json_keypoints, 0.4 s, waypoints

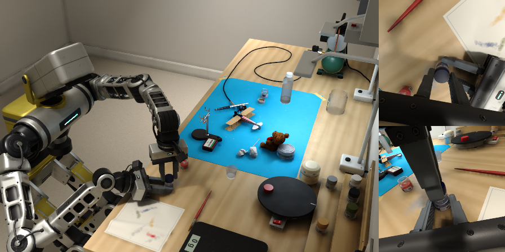R 514 -65 14, 71 60 -37, 65 -76 0, 29. L 519 -59 56, 0 0 -100, -76 -65 0, 30. Camera 972 -964 935, -32 76 -56, 92 39 1
{"right": {"points": [428.6, -137.1, 57.8, 497.9, -46.2, 13.7, 529.8, -84.0, 13.8]}, "left": {"points": [519.6, -58.5, 175.6, 500.5, -74.8, 55.7, 538.4, -42.8, 55.5]}}

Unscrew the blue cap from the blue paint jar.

{"right": {"points": [429.2, -137.6, 56.3, 508.2, -58.4, 11.8, 521.0, -73.7, 11.8]}, "left": {"points": [519.8, -59.3, 174.7, 511.8, -66.2, 54.8, 527.3, -53.2, 54.7]}}
